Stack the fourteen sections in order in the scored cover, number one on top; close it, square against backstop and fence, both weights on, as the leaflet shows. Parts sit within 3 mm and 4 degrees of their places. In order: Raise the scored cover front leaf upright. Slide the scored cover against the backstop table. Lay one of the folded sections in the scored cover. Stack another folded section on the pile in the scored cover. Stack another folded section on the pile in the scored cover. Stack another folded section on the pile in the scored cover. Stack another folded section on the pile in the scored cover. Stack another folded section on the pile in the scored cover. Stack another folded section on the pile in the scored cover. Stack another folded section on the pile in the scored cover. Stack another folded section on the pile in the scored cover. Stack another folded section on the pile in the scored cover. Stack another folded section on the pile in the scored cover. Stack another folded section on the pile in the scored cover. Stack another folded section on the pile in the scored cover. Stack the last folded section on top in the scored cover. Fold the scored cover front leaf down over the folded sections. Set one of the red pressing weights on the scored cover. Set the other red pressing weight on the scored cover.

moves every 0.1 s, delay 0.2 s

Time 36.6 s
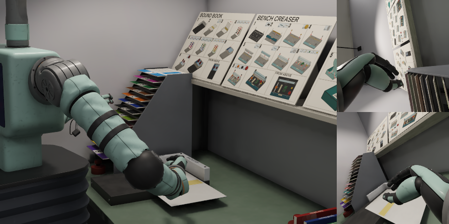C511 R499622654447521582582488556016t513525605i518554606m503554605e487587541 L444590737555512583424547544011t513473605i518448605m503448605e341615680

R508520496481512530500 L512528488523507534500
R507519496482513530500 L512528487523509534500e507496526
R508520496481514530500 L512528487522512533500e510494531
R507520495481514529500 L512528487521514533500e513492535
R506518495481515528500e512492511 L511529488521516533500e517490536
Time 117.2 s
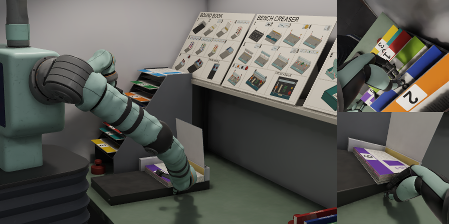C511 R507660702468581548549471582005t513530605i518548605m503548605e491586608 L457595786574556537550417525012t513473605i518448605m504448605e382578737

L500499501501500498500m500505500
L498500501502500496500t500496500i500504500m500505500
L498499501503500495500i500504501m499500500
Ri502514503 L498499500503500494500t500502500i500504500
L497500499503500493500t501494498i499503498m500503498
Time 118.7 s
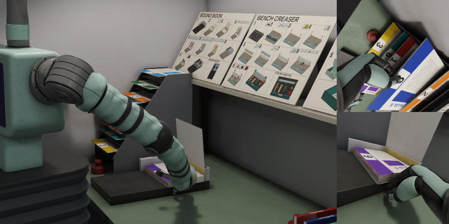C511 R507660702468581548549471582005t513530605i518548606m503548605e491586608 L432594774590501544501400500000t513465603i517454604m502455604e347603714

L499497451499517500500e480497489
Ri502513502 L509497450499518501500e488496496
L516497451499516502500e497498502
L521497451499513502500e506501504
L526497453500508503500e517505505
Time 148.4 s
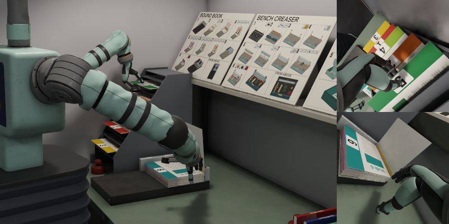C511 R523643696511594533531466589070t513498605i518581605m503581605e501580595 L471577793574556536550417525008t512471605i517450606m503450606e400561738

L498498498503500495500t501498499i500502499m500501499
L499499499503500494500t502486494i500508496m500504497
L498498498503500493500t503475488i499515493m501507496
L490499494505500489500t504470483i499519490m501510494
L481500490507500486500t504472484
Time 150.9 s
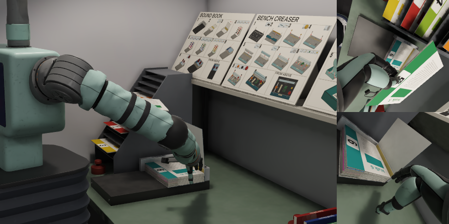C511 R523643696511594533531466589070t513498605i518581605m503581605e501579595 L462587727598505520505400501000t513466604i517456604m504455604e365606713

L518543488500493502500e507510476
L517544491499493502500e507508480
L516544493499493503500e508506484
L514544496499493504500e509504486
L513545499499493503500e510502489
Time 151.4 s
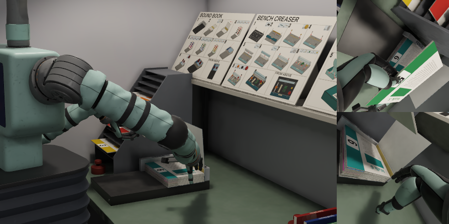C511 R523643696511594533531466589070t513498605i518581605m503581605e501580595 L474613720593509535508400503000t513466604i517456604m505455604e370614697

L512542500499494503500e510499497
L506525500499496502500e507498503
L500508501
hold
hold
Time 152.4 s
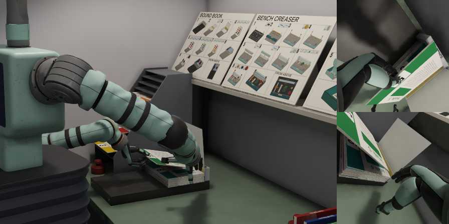C511 R523643696511594533531466589070t513498605i518581605m503581605e501579595 L480633720589514544513401506000t513466604i517456604m505455604e374614695

L499499500
hold
hold
L504500503496500507500
L509502507492501514500t504471483i499516492e527488518
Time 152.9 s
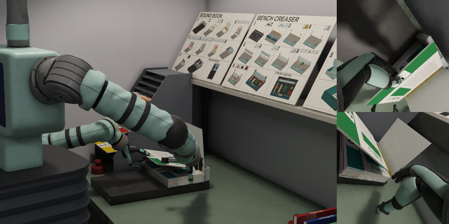C511 R523643696511594533531466589070t513498605i518581605m503581605e501579595 L480633720589514544513401506000t513466604i517456604m505455604e374614695

L512507509492501516500e531485521
L512512510492500516500e532484518
L512511509493500514500e530482516
R498498502 L511508508495500512500e528482512
R493499515 L510507507496500511500e526482511
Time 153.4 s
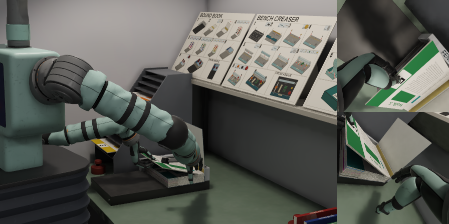C511 R523643696511594533531466589070t513498605i518581605m503581605e501580595 L486640725581544539539410520000t513465603i517455605m505454605e389607704

R489500529 L509506506496500510500t503479489i499514493m499507496e524482512
R488501534 L505502505497500507500t501493498i500505498m500503499e517486508
R489501531 L501499502498500504500t500501501i500501500m500501500
R492503521 L499497500498500503500t500502500i499500499m501500499
R495506511 L500498500498500503500t500502500i499500499m500499499
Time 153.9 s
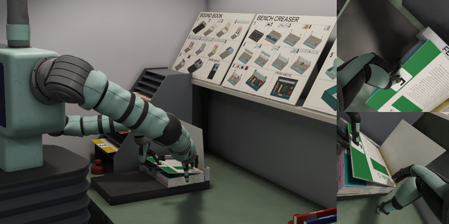C511 R518644710511594533531466589070t513498605i518581605m503581605e495580610 L490643727573558536552418525000t513465604i518452606m505452606e400599708

R498507504 L501498500499500503500t500503499i500499499m500498499
R499507501 L500498500499500503500t501504500i500498500m500497500
R500504499 L500498500499500503500t501504500i500498500m501498500
R499500499 L496497498499500503500t500502500i500498500e503496504
L478498489
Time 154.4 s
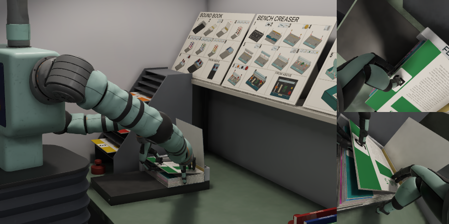C511 R518648714511594533531466589070t513498605i518581605m503581605e491581615 L490643727570563534556422527007t513469603i517450605m505449605e402598708

L462499481
L471498486i500501500m499501500
Lt500502501
Li501500500m498500500
hold
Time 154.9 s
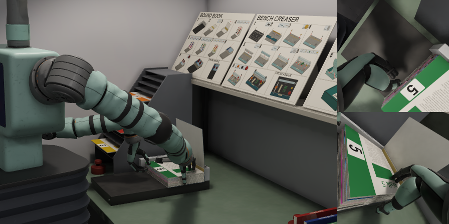C511 R517648714511594533531466589070t513498605i518581605m503581605e491581615 L479643722569564534558423528009t513470603i517449605m505449605e393603709

hold
hold
hold
L498499499t500501500
hold
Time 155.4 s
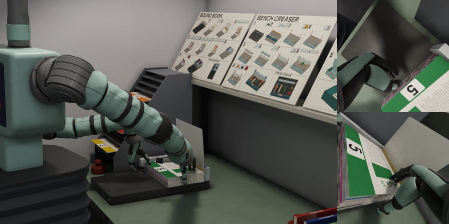C511 R518648714511594533531466589070t513498605i518581605m503581605e491581615 L479643722569564534558423528011t512472604i518449605m504449605e393603709

hold
L500498499
hold
R500493494 L497491503
R502484485 L492479512502500500500
R504483477e521491473 L483471516505500499500
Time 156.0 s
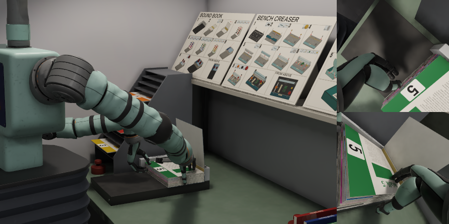C511 R518648714511594533531466589070t513498605i518581605m503581605e492581614 L479642722569564534558423528012t512473604i518449605m504449605e392603709

R506489472e518492473 L472468515508501497500
R508493471e514496473 L465468513509501495500
R508495471 L462468513509501494500
R506497477 L463469515508500494500e465502509
L466471518507500495500e468498508
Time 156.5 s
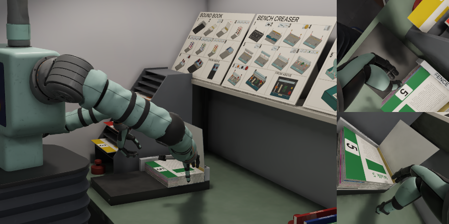C511 R521642700511594533531465589070t513498605i518581605m503581605e501579597 L466626731572556541554417517012t512473604i518449605m504449605e377603716

R500499498 L470475524505500497500e472493512
L474478530501500498500e476489515
L478482536498500499500e481487516
L482485542495500501500e488484517
L485487545493499502500e494483517
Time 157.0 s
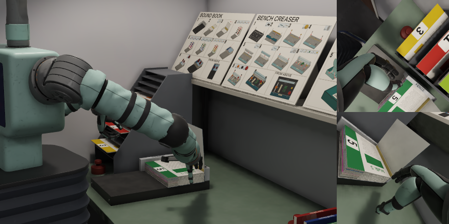C511 R523642696511594533531466589070t513498605i518581605m503581605e502578595 L449612744576547544548413511012t512473604i518449605m504449605e362599723

L488488544493499502500e499482516
L490491541494499501500e502484514
L493493537495499501500e505487512
L496496532497500501500e509490509
L500497526498500500500
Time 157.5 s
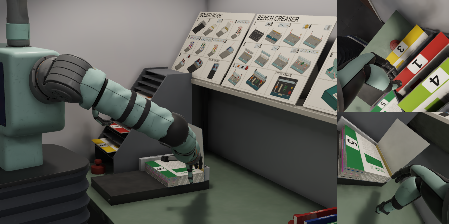C511 R523642696511594533531466589070t513498605i518581605m503581605e502578595 L442607768575554538550416522012t512473604i518449605m504449605e361590731

L502498517
L501499506
hold
hold
hold
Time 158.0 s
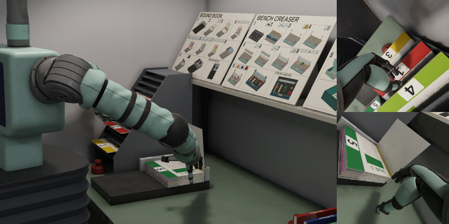C511 R523642696511594533531466589070t513498605i518581605m503581605e502578595 L442607779575556536550417525012t512473604i518449605m504449605e364588733

hold
hold
R500499499
hold
L500498498
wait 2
L511498505
L521499510500500501500
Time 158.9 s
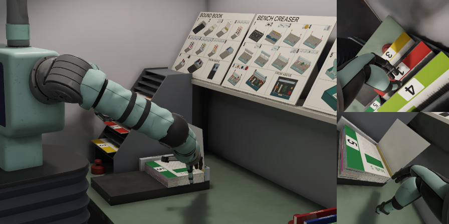C511 R523642696511594533531466589070t513498605i518581605m503581605e502578595 L442607779575556537550417525012t512473604i518449605m504449605e364588733

L519499508
L513498504t500498500i500501500m500503500
L506497501501500499500t500496500i500504500m500505500
R499498498 L500497499502500497500m500505500
L498498499502499496500t500496500i500504500m500505500
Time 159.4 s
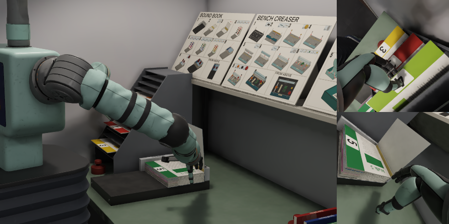C511 R523642697511594533531466589070t513498605i518581605m503581605e502578595 L451607783574557536551418525010t512472604i518449605m504450605e373585734

L499498499503499495500t500496500i500504500m500506499
L500498498503500494500t500499500i500504500m500500499
L498498498503500493500m500501499
L490499494505500489500t501488496i499506497m500505498e480518487
L481500489507500485500t503476489i498513493m501509496e468525479
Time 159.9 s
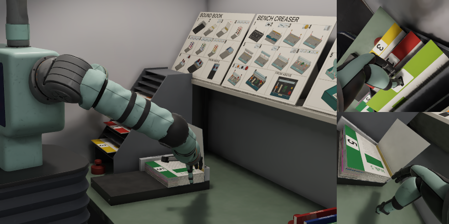C511 R523642696511594533531466589070t513498605i518581605m503581605e502578595 L451607783579548539543412521003t512470605i518454606m503454605e369589732

L472500486508500484500t504469483i498518490m501511494e460526473
L467500483509501484500t504471485m501511494e456524467
L463500481509501483500t504473485e455523461
L460500480508500483500m498511494e454519457
L459499479507500486500i498516491e447504463
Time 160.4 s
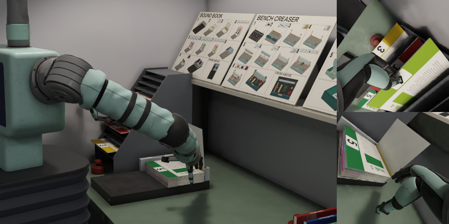C511 R523642696511594533531466589070t513498605i518581605m503581605e502578595 L438607776588518543517402508000t513466604i518456604m507456605e346602716

L462497475506501489500e441487473
L473496465503507494500e442473487
L486496454501513498500e450463500
L500496449500517500500t504471484m500509496e463458512
L510496448499518501500e477458522
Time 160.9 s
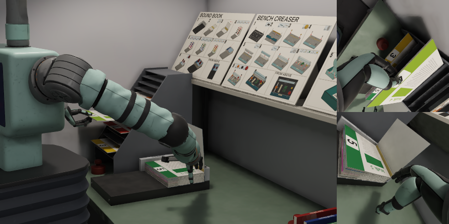C511 R523642696511594533531466589070t513498605i518581605m503581605e502578595 L419605761592497538498400498000t513467604i518457604m504457604e317594704

L518496448499516502500e492467526
L522497449499513503500e505481525
L526497451499508504500
L531499455499503504500
L537507466499497503500e544545495
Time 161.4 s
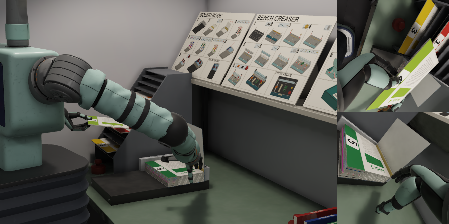C511 R523642696511594532531466589070t513498605i518581605m503581605e502578595 L428605733599501513501400499000t513468604i518457604m501458604e315583714

L541516476500493501500e552551484
L543520482500491501500e554545479
L543522486499491502500e554537478
L542522490499491503500t502470483i498515492m503507496e551528478
L540523493499491503500e549521480
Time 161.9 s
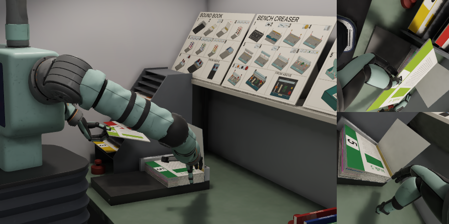C511 R523642696511594533531466589070t513498605i518581605m503581605e502578595 L450612718597505523505400501000t513468604i518457604m501458604e342607706

L539524497499491503500e546514483
L538525501499491503500e544509486
L537525505499491504500e544503489
L534524507499492504500e541500493
L520514505499495503500e525499496
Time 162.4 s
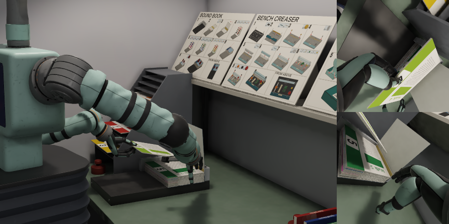C511 R523642696511594533531466589070t513498605i518581605m503581605e502578595 L472626717592511539510401504000t513467604i518457604m505457605e368614698

L505505502
hold
hold
hold
hold
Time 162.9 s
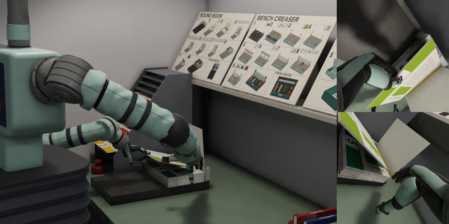C511 R523642696511594533531466589070t513498605i518581605m503581605e502578595 L480632719589514544513401506000t513467604i518457604m505457605e374614696

L499499501
L498499502i499514493
hold
hold
hold
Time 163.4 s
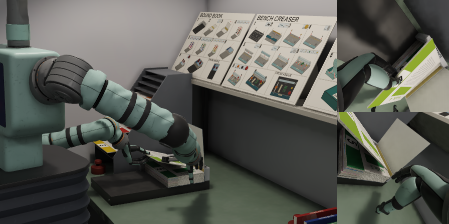C511 R523642696511594533531466589070t513498605i518581605m503581605e502578595 L480632720589515544513401506000t513467604i517457604m505457605e374614697

L505500503498501507500i500516492
L511502506496502514500
L513507508495502517500e532487513
L513512509493501517500i498514492m499509495e532483517
L512511510493500514500e530483514
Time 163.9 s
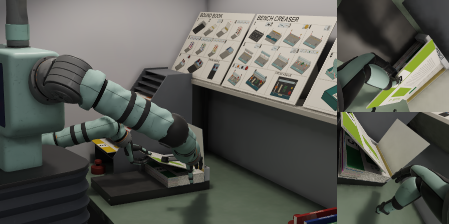C511 R523642696511594533531466589070t513498605i518581605m503581605e502578595 L482634722587525542524403509000t513467604i518457604m505457605e380612699

R498498502 L510509508493500511500e527483512
R493499515 L510507507493500510500e525482513
R488500529 L509505507494500509500t501479490i497512494m500508496e524483509
R488501534 L505502505496500506500t500493497i499505498m500503498e517489504
R489501531 L501499502497500504500t500501501i501501500m501501500
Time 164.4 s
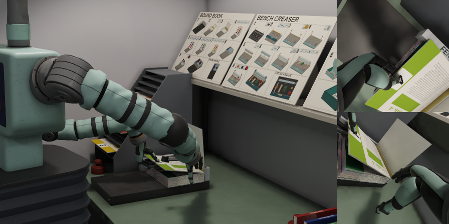C511 R521643701511594533531466589070t513498605i518581605m503581605e500579602 L489641727577553536549415521000t513465603i520455605m503455606e398601707

R492503521 L500497501498500503500t501503500i501500499m501500499
R496505511500500499500 L500498501499500503500t501503500i500500499m500500499e507492505
R498507505 L500498500499500503500t501503500i500499499m500499499e506491507
R499508501 L500498500499500503500t501504500i501497500m500497499e506492506
L500498500499500503500
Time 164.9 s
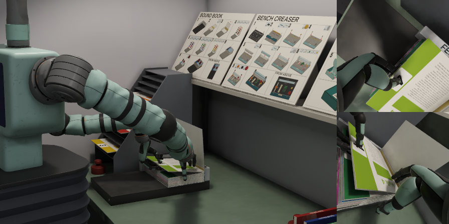C511 R518645713511594533530466589070t513498605i518581605m503581605e493579614 L490642727573560533555420525003t513468603i520452605m504453606e401598709

R499500499 L496497498499500503500i501498500
L478498489i500499500
L462499481
L471499486i499501500m500499500
Lt499501501i498501500
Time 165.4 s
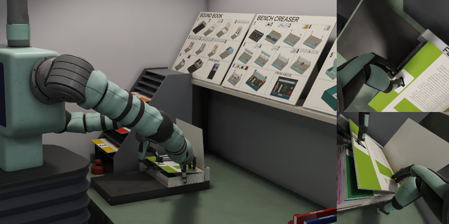C511 R518648714511594533530465589070t513498605i518581605m503581605e491581615 L484642724570564532558423526009t513471603i521449605m504450605e395602709

Li498500500
hold
hold
L499498499
L498497498
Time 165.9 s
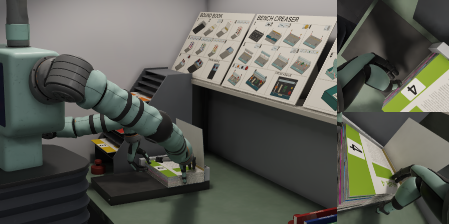C511 R518648714511594533530466589070t513498605i518581605m503581605e491580615 L480642722570564532559423526011t513473604i518449605m504449605e393603709

hold
R498498499
hold
hold
R501489489 L491490506501499500500
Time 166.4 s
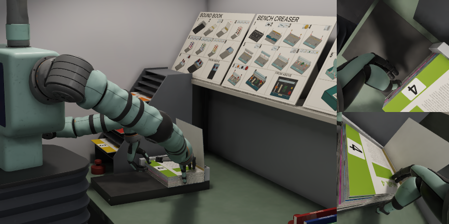C511 R517648714511594532530466589070t513498605i518581605m503581605e491580615 L479642722570564532558423526011t513473604i518449605m504449605e392603709

R504480480 L479482513504497500500
R506484474 L467482511507498498500
R507492471 L456485508508500495500e456510505
R507494470 L451486508509501494500e449509503
R507495473 L451487509509501495500
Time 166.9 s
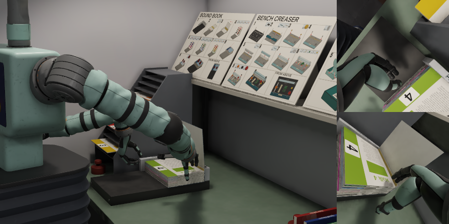C511 R521642704512594533531465589070t513498605i518581605m503581605e500579602 L466635727571558539555419521011t513472604i518449605m504449605e379605712

R505497484 L453489511508500495500
R501499494 L456491515506500496500
L460495521e455490506
L463500527499500499500e460487506
L467504532496500499500e465483509
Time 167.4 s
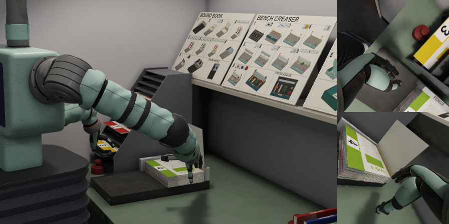C511 R523641696511594533530466589070t513498605i518581605m503581605e502578594 L441629735576548544549413510011t513472604i518449605m504449605e350604715

L471506537494500501500e473482511
L474507538493499502500e481483510
L476508538493499502500e487485509
L481508535494500501500
L487506531496500501500
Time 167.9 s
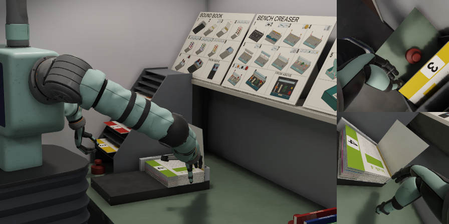C511 R523641696511594533530466589070t513498605i518581605m503581605e502578594 L425634755575553539549416520011t513472604i518449605m504449605e336594720

L494504526498499501500
L498502521499499501500
L500500511
L500499503500500500500
L500498499
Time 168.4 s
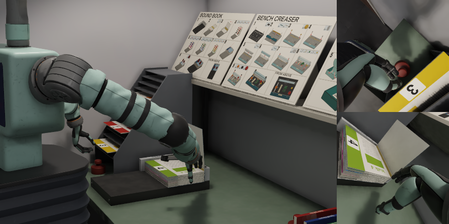C511 R523641696511594532530466589070t513498605i518581605m503581605e502578594 L422637769574556537550417525011t513472604i518449605m504449605e338591724

hold
hold
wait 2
R501499499 L501499498
hold
L500498499
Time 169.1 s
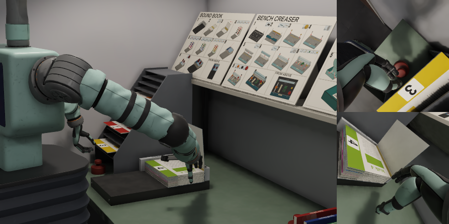C511 R523641696511594532530466589070t513498605i518581605m503581605e502578595 L422637769574556536550417525011t513472604i518449605m504449605e338591724

hold
hold
L510498504
L520498510
L519499509e522505505
L512498505t500498500i499501500m500502500
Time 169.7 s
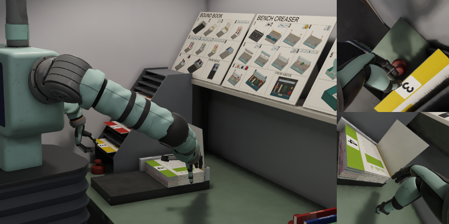C511 R523641696511594532530466589070t513498605i518581605m503581605e502578595 L427637771574556536550417525011t513472604i518449605m504449605e343591726

L506498501501500499500t500496500i499503500m500505500
L501497499502500498500
L499498498502500496500t500496500i500504500m500505500
L499498498503500494500t500496500i500504500
L499498499503500494500t500501500i500504500m500500499
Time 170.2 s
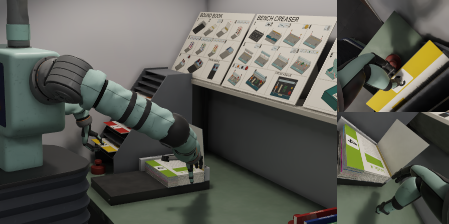C511 R523641696511594532530466589070t513498605i518581605m503581605e502578594 L430637773576553537548415523004t513469604i517452605m504453606e346593726

L498499498503500493500t501495498i500502499m500503498
L491500494505500489500t502483493i500509496m500506497
L481499490507500486500t503473487i499515492m500510496
L472499486508500484500t504471485i499517491m501511495e458501473
L467500483509500483500t504473485i498517491e453491475
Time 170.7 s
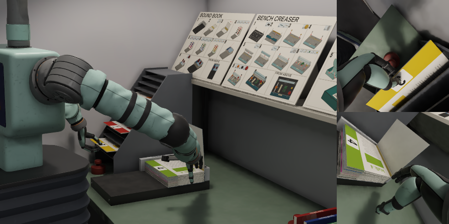C511 R523641696511594532530466589070t513498605i518581605m503581605e502578594 L428637772583538541534408517000t513466604i518455605m503454605e340596721

L463500481509500483500e451481478
L460500480508500484500e453474480
L459499478507500486500e458470483
L461498474506501489500e464468486
L473497464503507493500e473466495
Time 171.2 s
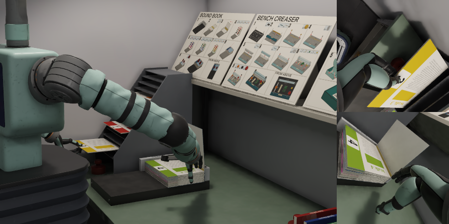C511 R523641696511594533530466589070t513498605i518581605m503581605e502578595 L406636761589503545503400501000t513465604i517455604m505455605e310586706

L487495453500514497500e482466504
L499496449500517500500e491472510
L509496448500518502500e498480514
L517496448499516502500e504491513
L522496450499512502500e508502510
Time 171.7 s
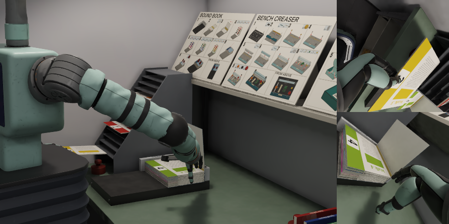C511 R523641696511594532530466589070t513498605i518581605m503581605e502578595 L400635739597498526498400499000t514466604i517455604m505456604e301572705

L527496452500507503500
L531497456500503504500
L537495469499498503500
L543493483499495501500
L545493490500494501500t502472484m499508496e534545490
